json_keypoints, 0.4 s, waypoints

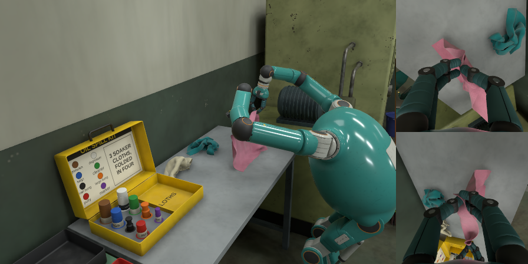R 506 -97 1083, 25 5 -97, -97 1 -25, 0, tips 0 -4 146, 12 3 147, -12 4 146. L 499 151 1047, 24 -10 -97, 83 -49 26, 0, tips 0 5 141, 12 -10 145, -12 -10 145. Base. Camera -196 1475 1643, 54 -76 -37, -83 -56 -6
{"right": {"points": [475.9, -103.6, 1198.9, 515.2, -97.5, 1085.2, 495.8, -97.3, 1080.3], "thumb": [0.0, -4.5, 145.6], "index": [11.5, 2.6, 147.0], "middle": [-11.5, 3.8, 146.0]}, "left": {"points": [470.6, 163.4, 1163.2, 507.6, 146.0, 1050.0, 490.9, 155.8, 1044.8], "thumb": [0.0, 5.2, 141.2], "index": [11.5, -9.6, 145.0], "middle": [-11.5, -10.2, 145.2]}, "base": [0.0, 0.0, 0.000]}

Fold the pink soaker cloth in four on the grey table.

{"right": {"points": [498.9, -102.4, 1192.3, 538.6, -96.2, 1078.7, 519.2, -96.1, 1073.7], "thumb": [0.0, 27.9, 122.7], "index": [11.5, -24.0, 130.5], "middle": [-11.5, -19.7, 131.4]}, "left": {"points": [494.1, 164.1, 1156.1, 531.6, 146.9, 1042.9, 514.9, 156.6, 1037.7], "thumb": [0.0, -16.2, 128.0], "index": [11.5, 10.3, 134.2], "middle": [-11.5, 11.6, 133.9]}, "base": [0.9, 0.0, 0.000]}
